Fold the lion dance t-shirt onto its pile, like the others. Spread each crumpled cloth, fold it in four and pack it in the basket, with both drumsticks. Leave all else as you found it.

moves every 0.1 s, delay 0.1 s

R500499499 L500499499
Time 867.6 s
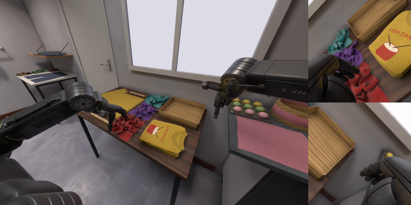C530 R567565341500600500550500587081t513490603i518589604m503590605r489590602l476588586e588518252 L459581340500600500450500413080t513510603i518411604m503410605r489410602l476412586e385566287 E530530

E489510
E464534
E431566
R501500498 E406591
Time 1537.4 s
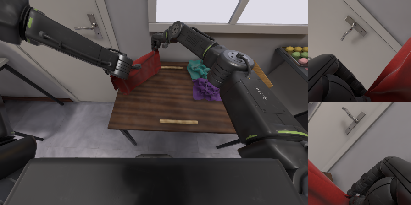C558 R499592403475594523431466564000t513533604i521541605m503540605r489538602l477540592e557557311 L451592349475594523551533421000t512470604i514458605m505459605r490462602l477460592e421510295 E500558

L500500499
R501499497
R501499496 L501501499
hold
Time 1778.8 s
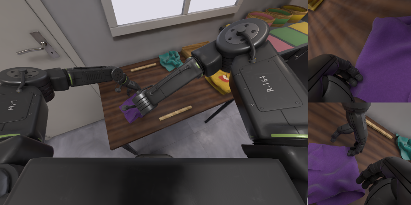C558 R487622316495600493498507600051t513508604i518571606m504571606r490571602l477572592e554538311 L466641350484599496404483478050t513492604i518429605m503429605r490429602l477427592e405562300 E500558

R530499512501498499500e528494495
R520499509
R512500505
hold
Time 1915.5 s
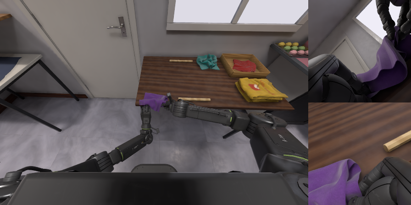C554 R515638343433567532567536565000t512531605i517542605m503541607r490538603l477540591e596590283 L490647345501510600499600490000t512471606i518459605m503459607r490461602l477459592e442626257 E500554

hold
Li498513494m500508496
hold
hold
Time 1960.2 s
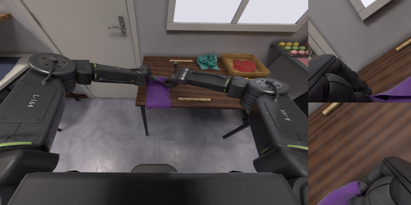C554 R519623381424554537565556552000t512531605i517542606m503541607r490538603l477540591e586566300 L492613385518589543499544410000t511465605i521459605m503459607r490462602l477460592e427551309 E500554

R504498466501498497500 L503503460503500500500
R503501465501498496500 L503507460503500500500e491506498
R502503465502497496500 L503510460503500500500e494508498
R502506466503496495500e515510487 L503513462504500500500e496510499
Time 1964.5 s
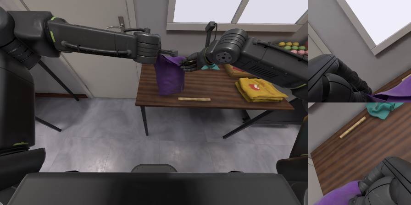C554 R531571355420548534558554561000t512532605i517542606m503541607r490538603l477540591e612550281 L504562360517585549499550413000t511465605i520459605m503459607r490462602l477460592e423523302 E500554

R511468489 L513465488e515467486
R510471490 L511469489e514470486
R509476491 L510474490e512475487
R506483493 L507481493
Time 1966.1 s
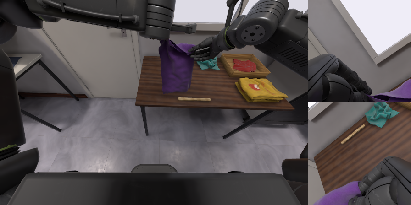C554 R537555351420548534558554561000t512532605i517542606m503541607r490538603l477540591e615545277 L511544355517585549499550413000t511465605i520459605m503459607r490462602l477460592e429508295 E500554

B504490500
B506484500
L502500500500500500500 B509478500
B512472500
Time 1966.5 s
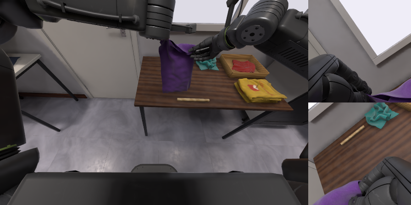C554 R538555351420549534559554561000t512532605i517542606m503541607r490538603l477540591e615545277 L511544355517585549499550413000t511465605i520459605m503459607r490462602l477460592e430508296 E500554

B514467501
B515462501
B517457500
B519452500
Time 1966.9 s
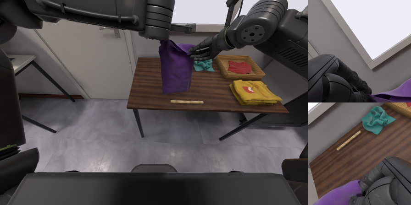C554 R538555351420549534558554561000t512532605i517542606m503541607r490538603l477540591e617545278 L511544355517585549499550413000t511465605i520459605m503459607r490462602l477460592e432508296 E500554

B522447500
B523443501
B525440500
B526437500
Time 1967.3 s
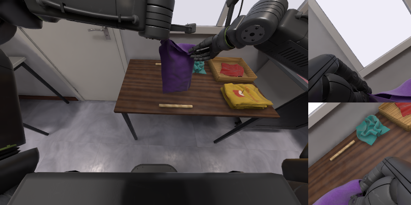C554 R538555351420549534558554561000t512532605i517542606m503541607r490538603l477540592e615545277 L511544355517585549499550413000t511465605i520459605m503459607r490462602l477460592e430508296 E500554

B527434500
B527432501
B528430501
B529429501
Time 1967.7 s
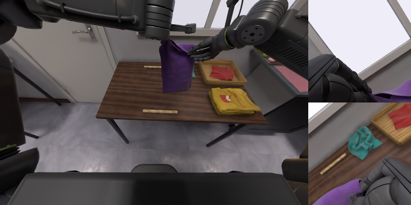C554 R538555351420548534558554561000t512532605i517542606m503541607r490538603l477540591e615545277 L511544355517585549499550413000t511465605i520459605m503459607r490462602l477460592e429508295 E500554

B530428501
B530428500
B529429500
B529430500
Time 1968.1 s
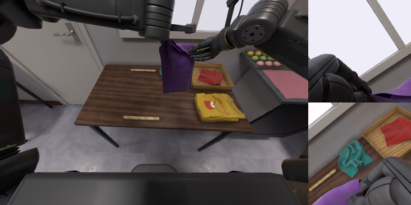C554 R537555351420548534558554561000t512532605i517542606m503541607r490538603l477540591e614545277 L511544355517585549499550413000t511465605i520459605m503459607r490462602l477460592e429508295 E500554

B528431501
B528432501
B526434501
B525437500
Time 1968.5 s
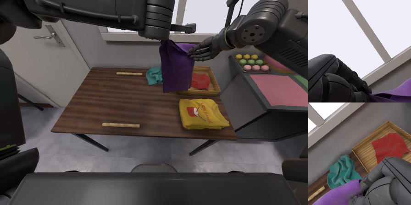C554 R537555351420548534558554561000t512532605i517542606m503541607r490538603l477540591e618545278 L511544355517585549499550413000t511465605i520459605m503459607r490462602l477460592e432508297 E500554

B524441500
B523445500
B521449501
B519453501
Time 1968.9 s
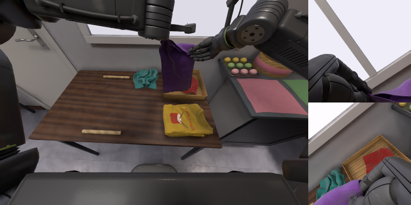C554 R537555351419548534558554561000t512532605i517542606m503541607r490538603l477540591e614545277 L511544355517585549499550413000t511465605i520459605m503459607r490462602l477460592e428508295 E500554

B517458500
B515463500
B513468500
B511474500
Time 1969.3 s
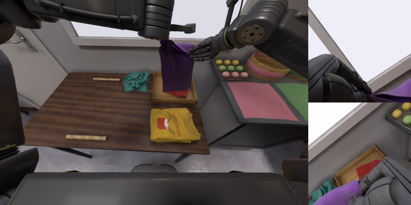C554 R537555351419548534558554561000t512532605i517542606m503541607r490538603l477540591e614545276 L510544355517585549499550413000t511465605i520459605m503459607r490462602l477460592e428508295 E500554

B509480500
B506486500
B503491500
hold
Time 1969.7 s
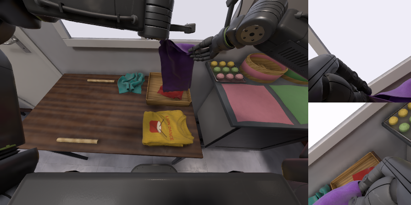C554 R537555351419548534558554561000t512532605i517542606m503541607r490538603l477540592e614545276 L510544355517585549499550413000t511465605i520459605m503459607r490462602l477460592e428508295 E500554

hold
hold
hold
hold
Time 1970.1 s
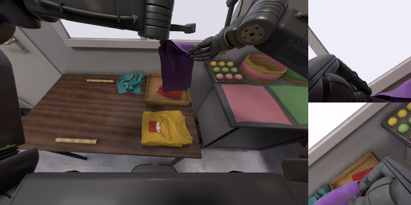C554 R537555351420548534558554561000t512532605i517542606m503541607r490538603l477540591e614545277 L511544355517585549499550413000t511465605i520459605m503459607r490462602l477460592e429508295 E500554

hold
hold
hold
hold
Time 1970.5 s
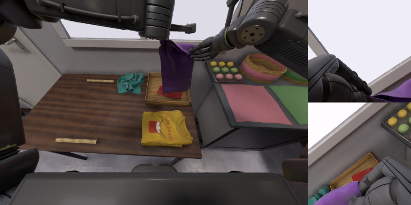C554 R537555351420548534558554561000t512532605i517542606m503541607r490538603l477540591e614545276 L511544355517585549499550413000t511465605i520459605m503459607r490462602l477460592e429508295 E500554

hold
hold
hold
hold
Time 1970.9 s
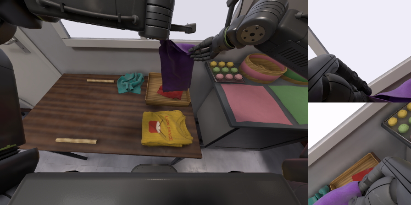C554 R537555351420548534558554561000t512532605i517542606m503541607r490538603l477540591e615545277 L511544355517585549499550413000t511465605i520459605m503459607r490462602l477460592e429508295 E500554

hold
hold
hold
hold
hold
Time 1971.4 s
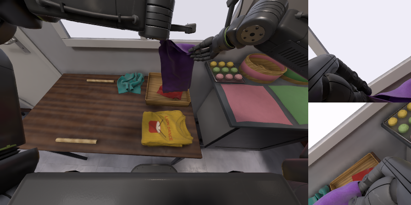C554 R537555351420548534558554561000t512532605i517542606m503541607r490538603l477540591e614545277 L511544355517585549499550413000t511465605i520459605m503459607r490462602l477460592e429508295 E500554

hold
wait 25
R498504499499501500500 L499504499499500500500
R497509499499502499500 L499509499498500500500
R497515499498502499500 L499515499497501500500
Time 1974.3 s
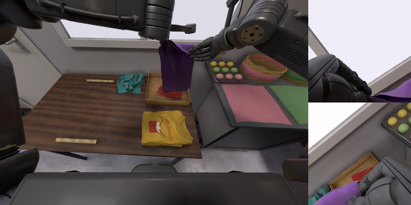C554 R537555351420549535559554560000t512532605i517542606m503541607r490538603l477540591e614545277 L511545355517586549499550413000t511465605i520459605m503459607r490462602l477460592e429508295 E500554

R497519499498503498500 L499518499496501499500
R497522500498503499500 L499521500
R497524500498503499500 L499523500497500499500
R497527500498502499500 L499526500e502511507
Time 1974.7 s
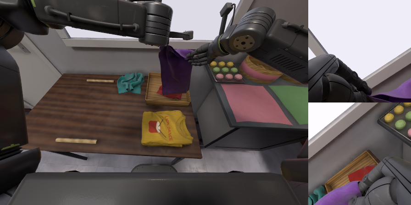C554 R537561351421550536561555557000t512531605i517542606m503541607r490538603l477540591e614547277 L511550355518587546499547412000t511465605i521459605m503459607r490462602l477460592e429511297 E500554

R498529499 L500529500e503511508
R499531500 L500530501
R500532501 L500529503
R500532506 L500527510
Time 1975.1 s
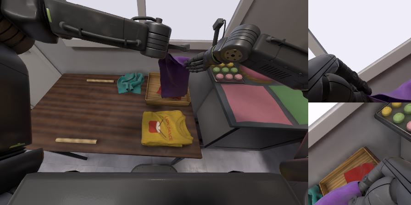C554 R537570351422551536562555556000t512531605i517542606m503541607r490538603l477540591e614550278 L511559356518588545499545411000t511465605i521459605m503459607r490462602l477460592e430514299 E500554

R500530512 L500525518
R500527519 L500524524
R501526524 L500524526e508518510
R500525527 L499524526e509517509
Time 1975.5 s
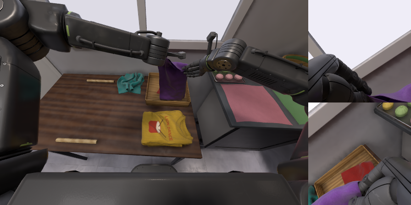C554 R537578355422551536562555556000t512531605i517542606m503541607r490538603l477540592e614554278 L512566360518588544499545411000t511465605i521459605m503459607r490462602l477460592e431519302 E500554

R500525528e489507514 L499524526
R500525528 L499524526
R501525528 L499524527
R501525528 L500524527
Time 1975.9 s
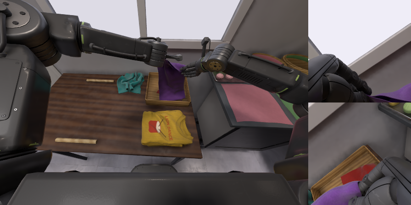C554 R537587364422551536562555556000t512531605i517542606m503541607r490538603l477540591e611556282 L512574369518588544499545411000t511465605i521459605m503459607r490462602l477460592e434524305 E500554

R500525528 L500524526
R500525527 L499524525e512519509
R500524526 L499524524
R500524525 L499523524
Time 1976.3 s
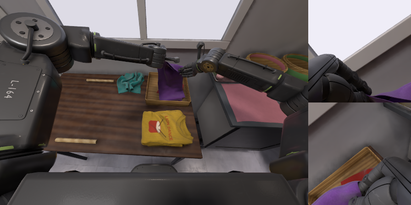C554 R538595373422552535562555556000t512531605i517542606m503541607r490538603l477540591e607559286 L512582378518588544499545411000t511465605i521459605m503459607r490462602l477460592e437531307 E500554

R500524524 L499523523
R500523524 L500522522
R500522523 L500520521
R500520521 L500519520501500500500
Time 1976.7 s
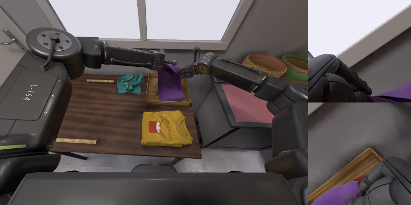C554 R538602380422552536562555556000t512531605i517542606m503541607r490538603l477540591e602562290 L512589384518588544499545411000t511465605i521459605m503459607r490462602l477460592e440537309 E500554

R500519519 L499518518
R500517517 L499517517
R500516516 L499516515
R500514514 L500514513e513513501
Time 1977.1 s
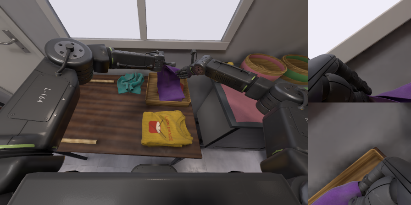C554 R538609387422551536562555556000t512531605i517542606m503541607r490538603l477540591e598566293 L513595391518588544499545411000t511465605i521459605m503459607r490462602l477460592e443543310 E500554

R499512512 L499511511
R499508508 L499507507
L499504503
hold
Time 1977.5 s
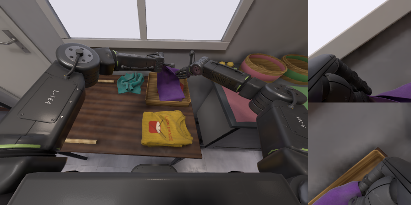C554 R538613391422551536562555556000t512531605i517542606m503541607r490538603l477540591e594568295 L513599395518588544499545411000t511465605i520459605m503459607r490462602l477460592e447546311 E500554

R500500499
hold
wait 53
R499499501 L499499500
R499498504 L500498502
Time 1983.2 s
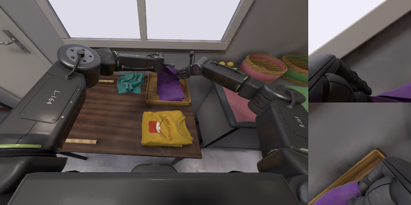C554 R538613391422551536562555556000t512531605i517542606m503541607r490538603l477540592e594568295 L513599395518588545499546411000t511465605i521459605m503459607r490462602l477460592e447547311 E500554

R500498507 L500498504
R500497509 L500498505
R501498510 L500499505
R501497510 L500498506
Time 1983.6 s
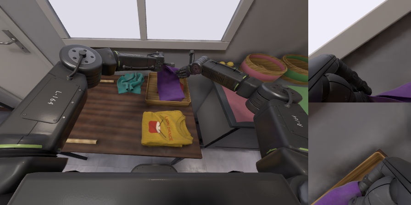C554 R539613393422551536562555556000t512531605i517542606m503541607r490538603l477540591e592568296 L513599397518588545499546411000t511465605i521459605m503459607r490462602l477460592e448547311 E500554

R501498510 L500498506
R501497510 L500498506
R501498510500501500500 L500498505500501500500
R501498508 L500499504
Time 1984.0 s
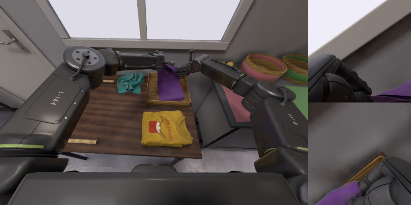C554 R539612397422551536562555556000t512531605i517542606m503541607r490538603l477540591e589568298 L513599399518588545499546411000t511465605i521459605m503459607r490462602l477460592e450548311 E500554

R499498505 L500499502
hold
hold
hold
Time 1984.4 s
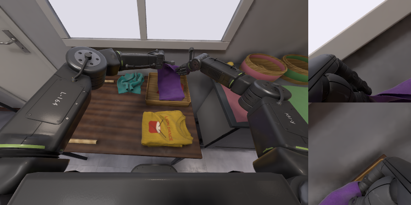C554 R539612399422551536562555555000t512531605i517542606m503541607r490538603l477540591e587568299 L514599400518588544498545411000t511465605i520459605m503459607r490462602l477460592e451548311 E500554

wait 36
R500497499 L499497499
R500494499 L499496499
R500491499 L499493498
R500489499 L499492498500499500500
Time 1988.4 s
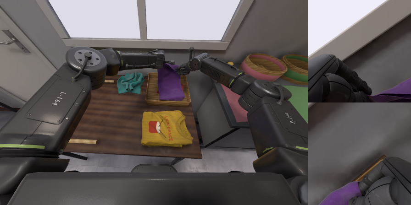C554 R540611399422551536562555555000t512531605i517542606m503541607r490538603l477540591e587568299 L514598400518588544498545411000t511465605i521459605m503459607r490462602l477460592e451548311 E500554

R500487499 L499492498
R500487499 L499492498
R500488499 L499492498
R500490499 L499493499
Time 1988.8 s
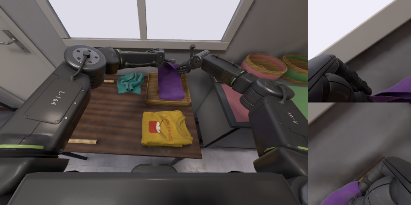C554 R540608399422552536563555555000t512531605i517542606m503541607r490538603l477540591e588567299 L514596400518588544499545411000t511465605i520459605m503459607r490462602l477460592e451547311 E500554

R499492498 L499495499
R499495498
hold
hold
